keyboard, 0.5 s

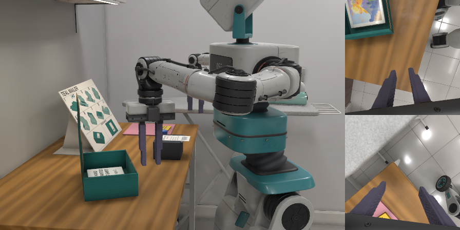R 119 423 2069, 0 100 0, 57 0 -82, 80. L -62 366 1080, -1 100 0, 96 1 26, 30. Base. Camera 519, 0 21 98, 100 0 0

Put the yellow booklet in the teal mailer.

R> a109 f9 s43 q29
